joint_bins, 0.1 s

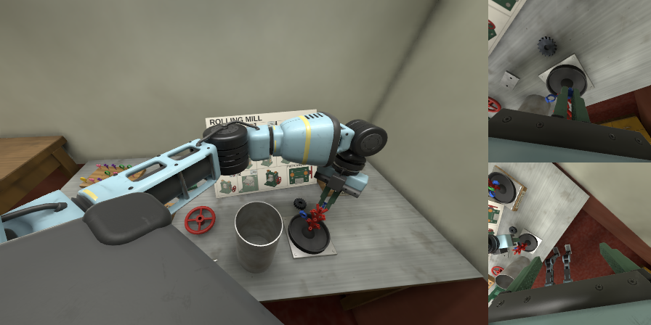R joints 138 37 -82 76 -76 115 -136, 535 -257 384, 0 0 -100, 0 -100 0, 110. L joints 108 6 -82 62 92 -102 53, 539 23 117, -25 1 -97, -7 -100 0, 9. Torso joints 425. Base. Head 36 41. Camera 173 50 521, 61 44 -66, 59 -81 0

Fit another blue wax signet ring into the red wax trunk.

128 128 128 128 128 128 128 255 128 128 128 129 128 128 128 14 128 128 128 128 128 128
